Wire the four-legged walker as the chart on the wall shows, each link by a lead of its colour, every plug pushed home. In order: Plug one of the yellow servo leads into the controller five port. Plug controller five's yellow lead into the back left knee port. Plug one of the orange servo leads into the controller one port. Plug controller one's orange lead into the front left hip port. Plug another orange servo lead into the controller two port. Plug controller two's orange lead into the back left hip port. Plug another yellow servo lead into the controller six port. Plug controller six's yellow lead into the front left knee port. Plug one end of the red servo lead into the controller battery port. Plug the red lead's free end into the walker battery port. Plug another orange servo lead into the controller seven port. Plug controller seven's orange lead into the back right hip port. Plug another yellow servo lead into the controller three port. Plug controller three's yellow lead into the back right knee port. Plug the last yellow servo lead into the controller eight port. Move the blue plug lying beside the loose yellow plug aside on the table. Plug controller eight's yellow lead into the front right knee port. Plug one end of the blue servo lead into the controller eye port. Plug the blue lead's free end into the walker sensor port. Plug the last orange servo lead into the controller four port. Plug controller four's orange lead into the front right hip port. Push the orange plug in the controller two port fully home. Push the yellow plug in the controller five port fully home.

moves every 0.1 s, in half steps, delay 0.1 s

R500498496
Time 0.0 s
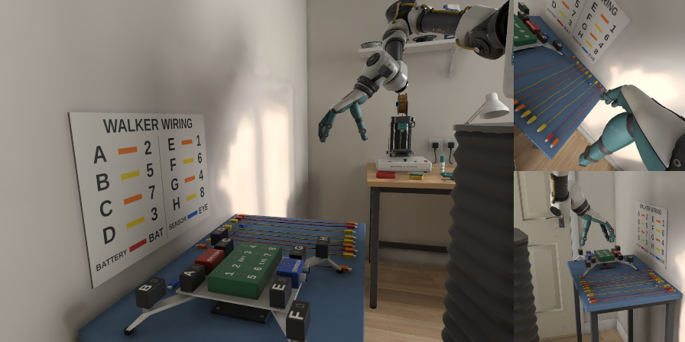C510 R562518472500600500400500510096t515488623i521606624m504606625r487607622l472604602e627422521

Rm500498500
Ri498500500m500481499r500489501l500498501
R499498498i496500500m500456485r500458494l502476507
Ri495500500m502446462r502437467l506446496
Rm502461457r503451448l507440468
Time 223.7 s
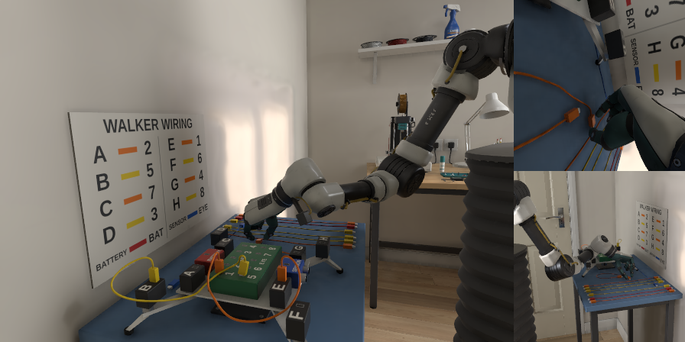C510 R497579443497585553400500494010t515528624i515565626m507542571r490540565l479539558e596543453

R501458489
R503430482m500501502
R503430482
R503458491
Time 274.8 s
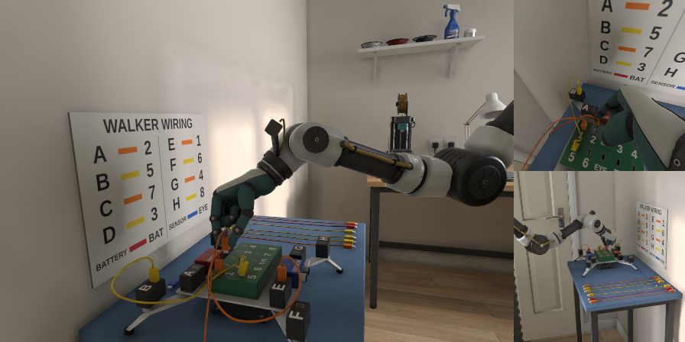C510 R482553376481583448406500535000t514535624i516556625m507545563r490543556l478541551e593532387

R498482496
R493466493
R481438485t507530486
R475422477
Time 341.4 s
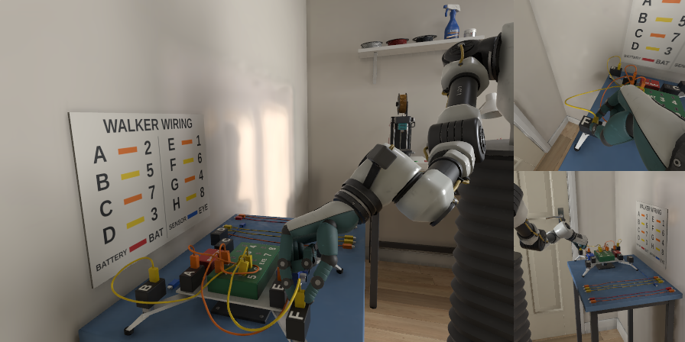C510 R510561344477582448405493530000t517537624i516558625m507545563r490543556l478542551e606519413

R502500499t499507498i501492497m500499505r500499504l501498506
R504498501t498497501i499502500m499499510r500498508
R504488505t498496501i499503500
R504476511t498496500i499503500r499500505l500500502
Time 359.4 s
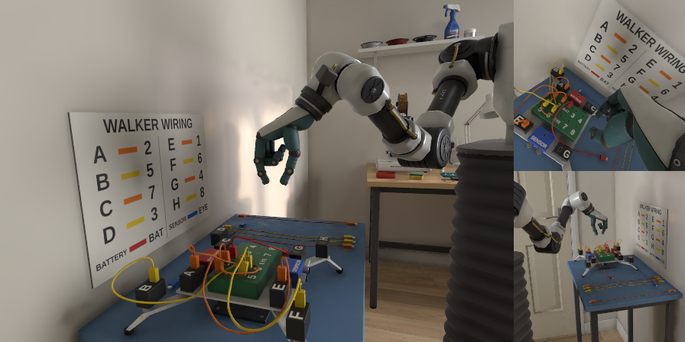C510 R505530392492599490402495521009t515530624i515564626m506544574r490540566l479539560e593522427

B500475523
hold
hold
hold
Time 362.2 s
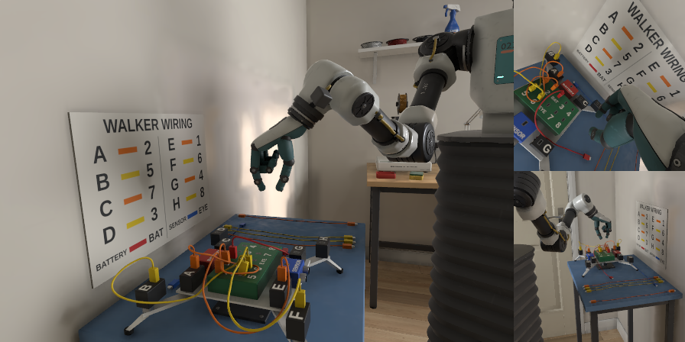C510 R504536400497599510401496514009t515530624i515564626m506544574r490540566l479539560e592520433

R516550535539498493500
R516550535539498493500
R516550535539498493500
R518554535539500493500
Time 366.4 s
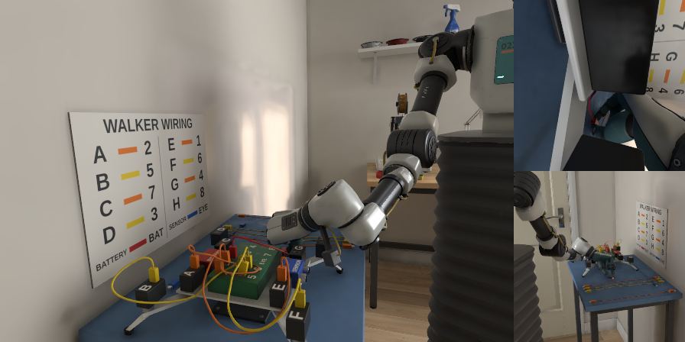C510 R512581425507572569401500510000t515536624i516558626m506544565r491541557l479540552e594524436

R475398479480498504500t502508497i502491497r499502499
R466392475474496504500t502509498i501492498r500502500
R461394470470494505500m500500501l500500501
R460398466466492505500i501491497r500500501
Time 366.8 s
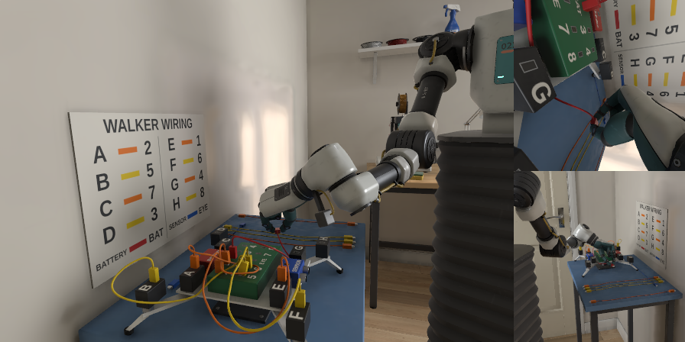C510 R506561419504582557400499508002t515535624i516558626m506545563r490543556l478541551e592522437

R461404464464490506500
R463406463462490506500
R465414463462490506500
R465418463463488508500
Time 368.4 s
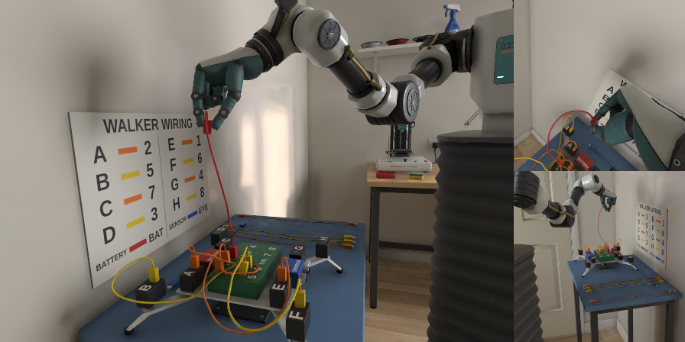C510 R478501372476593471403477505001t515535624i516558626m506545564r490542557l478541552e576494425

R510508434485514499500t502516495i503483494
R521550454485518499500t502517494i503482493l500501500
R523586485487520497500
R518598516489520494500t502512496i502487496m500500499r500500499
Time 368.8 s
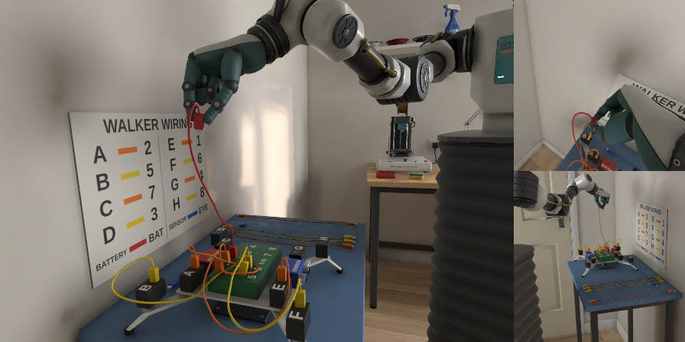C510 R479505358473589463404479519001t515536624i516558626m506545563r490543556l478542551e579488418

R508598543488520492500t501508498i501492498
R497594560488518490500m500500501r500499500
R488590568488516490500i501491497l500499501
R481584572488514492500r500500501
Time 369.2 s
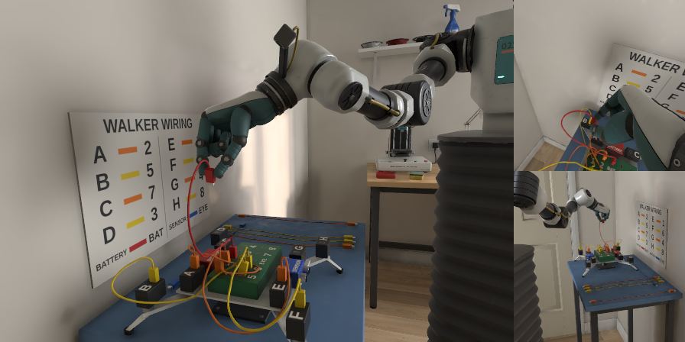C510 R480522365473587460406486532001t515535625i516559627m506545563r490543556l478542551e581499423

R477584573487514495500
R475584571487512497500
R477580562489508498500
R483576551492504500500
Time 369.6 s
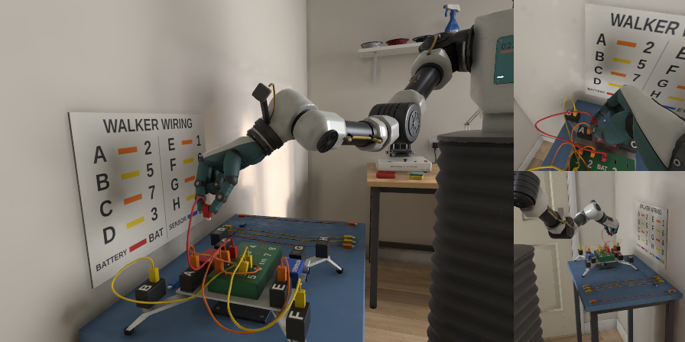C510 R474542380472584454410494542002t515535625i516558626m506545564r490543557l478541552e580510434

R489560535
R496538517498500500500
R501518504
hold
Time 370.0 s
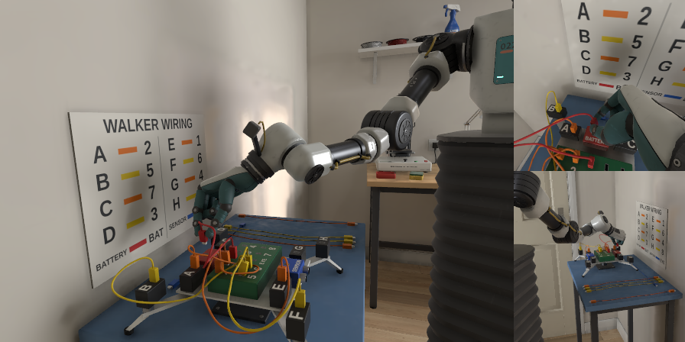C510 R472554386472583452410495543002t515535625i516558626m506545564r490543557l478541552e579511437

hold
hold
hold
R502496502
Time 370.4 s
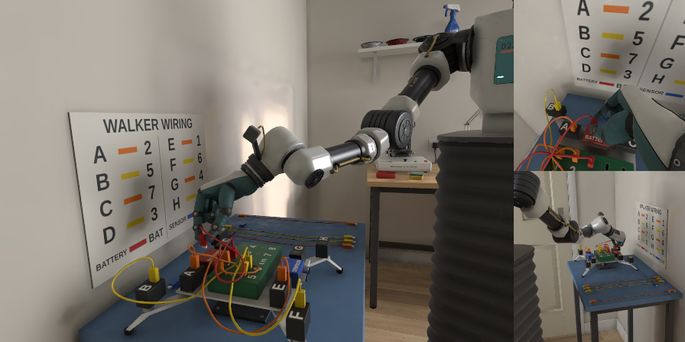C510 R472554386472583452410495543002t515535625i516558626m506545564r490543557l478541552e579511437

hold
hold
R504498501
R505504503498498500500
R503510503
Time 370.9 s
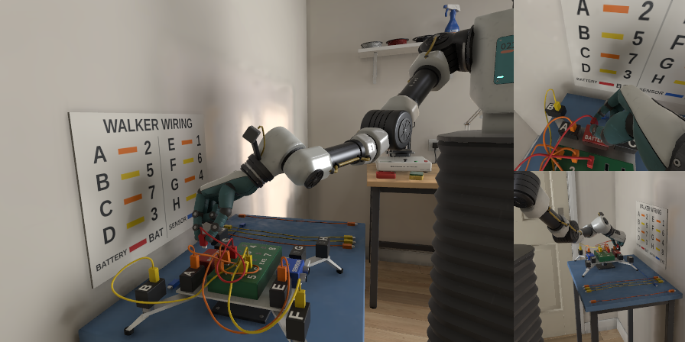C510 R472555387472583452410495543002t515535625i516558626m506545564r490543557l478541552e579511437

R503512503500498500500
R503510503500498500500
R505510505
R505506505
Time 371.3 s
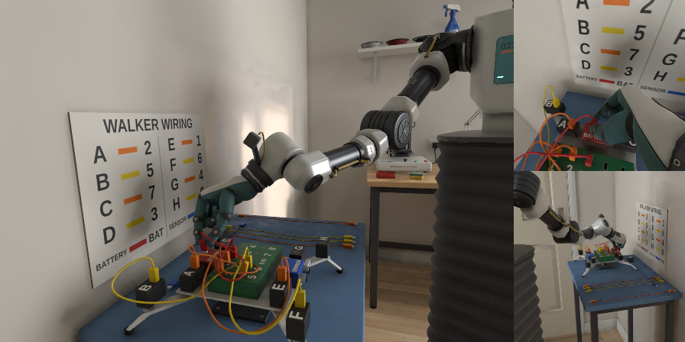C510 R472558387473583451409495542002t515535625i516558626m506545564r490543557l478541552e578511438

R505500505
R506500507t501511496i502490497l501500500
R506500507t501513496i502488496
Rt501514495i502487495m500500499r500500499l500501499
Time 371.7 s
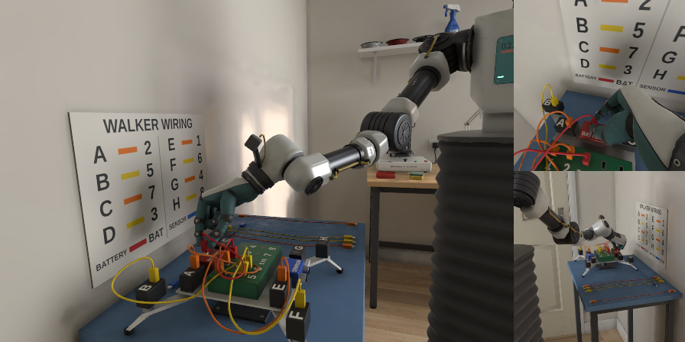C510 R472558388473582450409495542001t516535625i516558626m506545564r490543557l478541552e579512439

Rt501515495i502485495
Rt501517494i503483494
hold
hold
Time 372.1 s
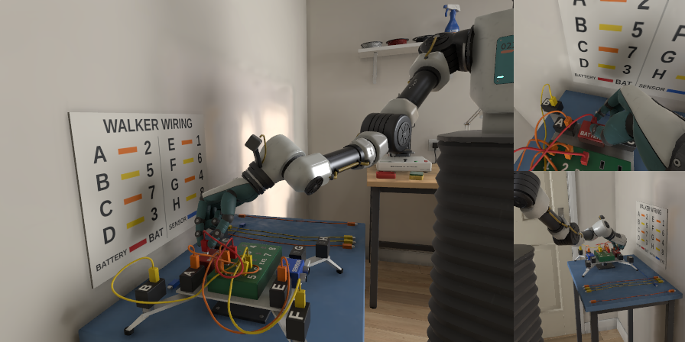C510 R472559388473582450409495542001t516536624i516558626m506545563r490543556l478542551e579513439

Rt501521492i503479492
R504500501500498500500t503531486i505469485
R504504501500494500500t504534483i507466482
R505508503500490500500t504535482i507465481
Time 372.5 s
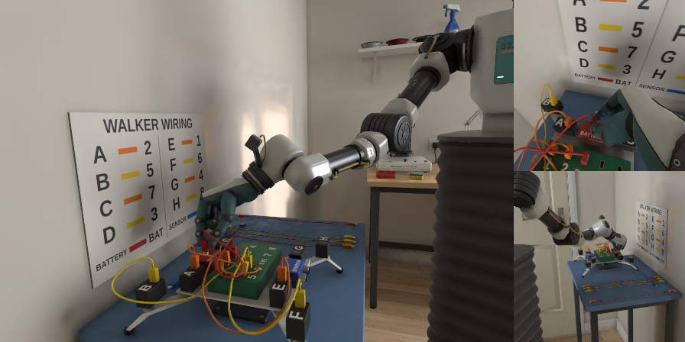C510 R472559389473582450409495541000t516537624i516558626m506545563r490543556l478542551e579513440

R505512503502488500500
R504516501502490500500t504534483
R506520501502492500500
R506522501502494498500
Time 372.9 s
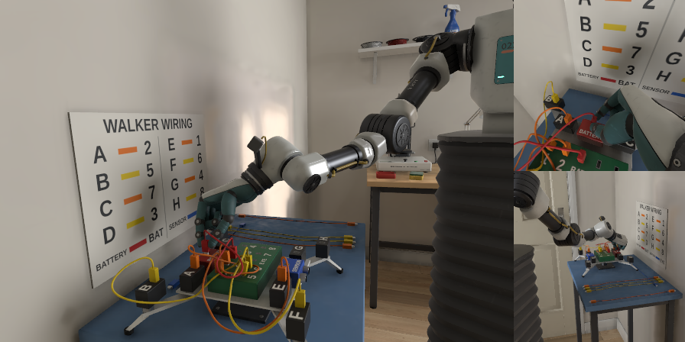C510 R472559389476582448407494535000t517537624i516558626m506545563r490543556l478542551e579514441

R506526501502496498500
R506524499
hold
Rt501533483
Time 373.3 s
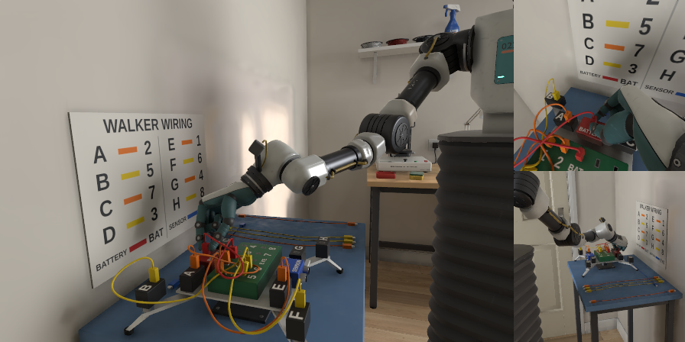C510 R472561389477582447406494532000t518537624i516558626m506545563r490543556l478542551e578514441

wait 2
R508518498502502498500
R508520498502506498500
hold
R508522498
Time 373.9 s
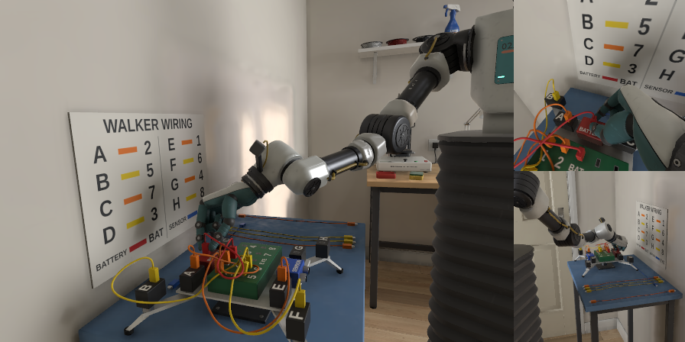C510 R473561389475582448406494534000t518537624i516558626m506545563r490543556l478542551e579514441

Rt500533483i507464480
hold
R506522499503500495500
hold
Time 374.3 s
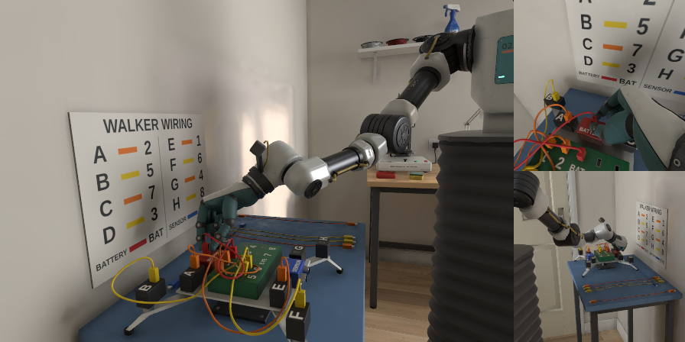C510 R473561389475581448406493535000t517538624i516558626m506545563r490543556l478542551e579514441

hold
R506510501t499518493i503480492
R504498501t501500500i500499500
R504498499t500498500i500502500
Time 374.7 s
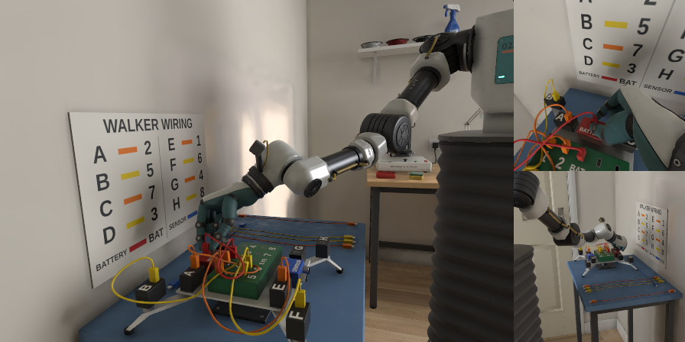C510 R473561389476582448406494534000t517537624i516559626m506545563r490543556l478542551e579514441

R504496499t500496500i500504500
R505486503
R505470511502498502500
R504460528509492504500m500500502r500498502l500499501
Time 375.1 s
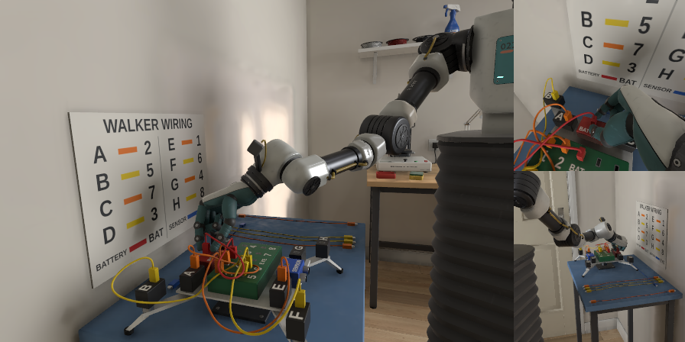C510 R473560389477583449406495535005t517533624i516562626m506545563r490543556l478542551e579515441

R501458541518484508500t499500500i500500499m500500504r500499504l501498505
R499464549525480511500i500499499m500499504l500499503
R499474549527478512500t499500500m500499507r500499506l501499505
R499480549529476512500t499500500m500500504l501499504
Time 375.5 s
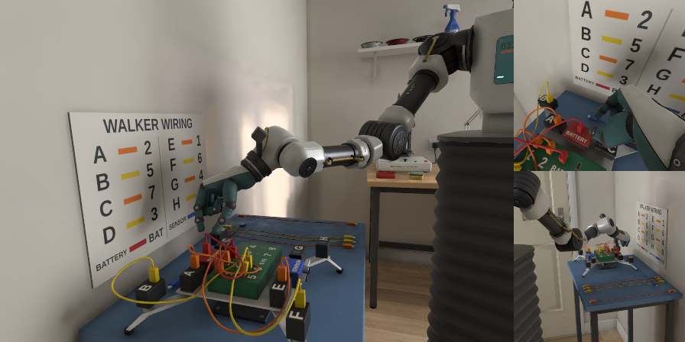C510 R472553396477587456404487525006t516532624i516562626m506544566r490541560l478540555e580519447

R498484548527476512500i500499500m500501504r500499505
R500488545527478512500m500500502r500500502l500500502
R501492543527478512500m500500502r500500501l500500501
R501492543527478512500m500500502
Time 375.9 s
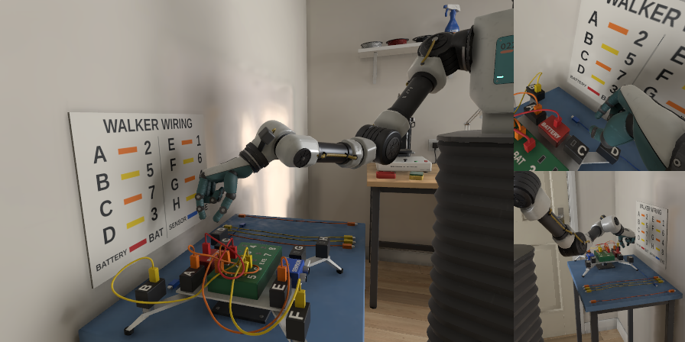C510 R472551407475592470403476506006t515532624i516562626m507544572r490540565l479539559e580522454

R501496541527478512500
R501496541527478512500m500499501
R500498539527476510500
R501498541527476512500
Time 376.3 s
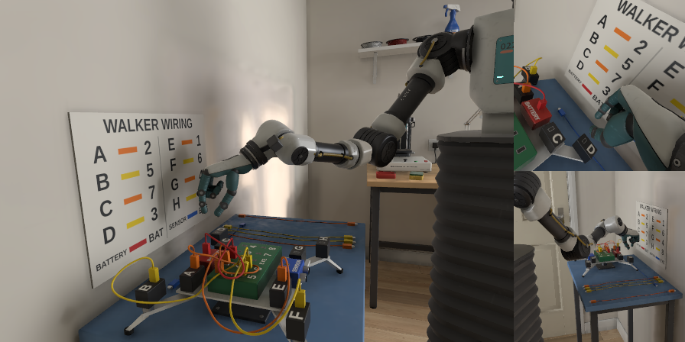C510 R471551416471594484406469486005t515532624i516561626m507544574r490540565l479539559e580524461

R502500538527478512500
R503500540527478512500
R502500538527476510500
R503502540529476510500
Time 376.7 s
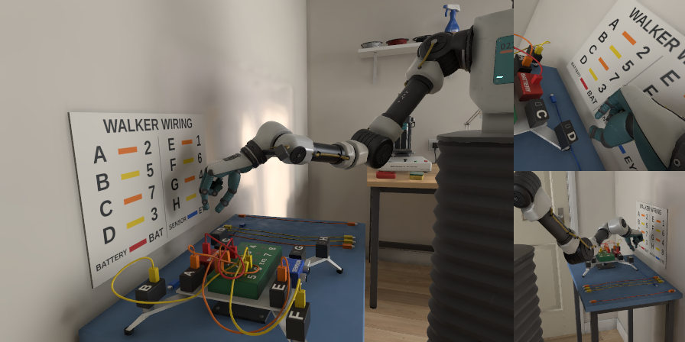C510 R471551424465594497413466465005t515532624i516561626m507543574r490540565l479539559e581526468

R504504538527478512500
R505504540527478512500
R507506539527476510500
R505504542527476510500
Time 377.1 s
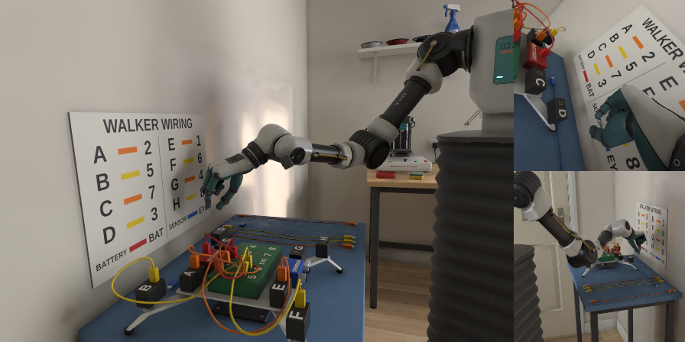C510 R471553433457590508423469445005t515532624i516561626m507543574r490540566l479539559e581527475

R507508541527476510500
R507510541527478510500
R508512543527478512500
R510514543527478510500
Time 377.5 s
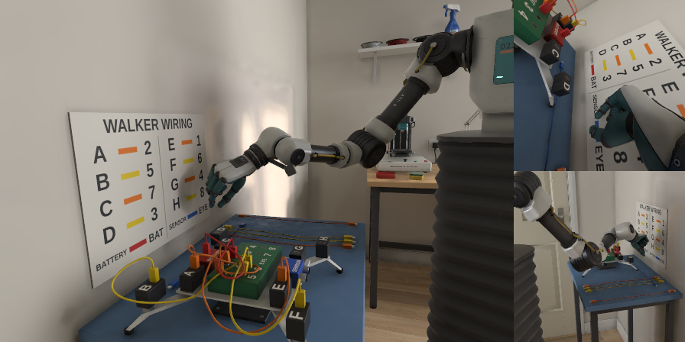C510 R471555441449584518436476427005t515532624i516561626m507543574r490540566l479539559e583527484

R512518544527476510500
R514522544527476510500
R515528548527478512500
R517536548527478512500
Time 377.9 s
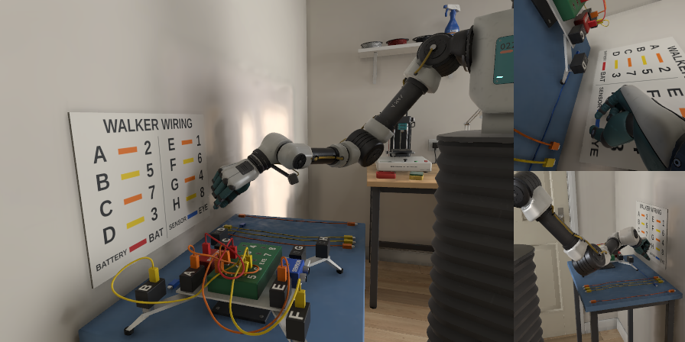C510 R472559451439576524450487414005t515532624i516561626m507543574r490540566l479539559e585527493

R518542543527478510500
R513542530518484506500
R507532515509492502500
R503518503
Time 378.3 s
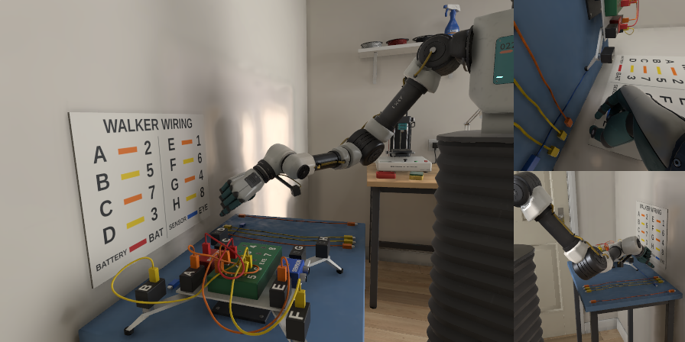C510 R475568460430566526464499407005t515532624i516561626m507543574r490540566l479539559e589528500

hold
hold
R504496499
hold
R502512500
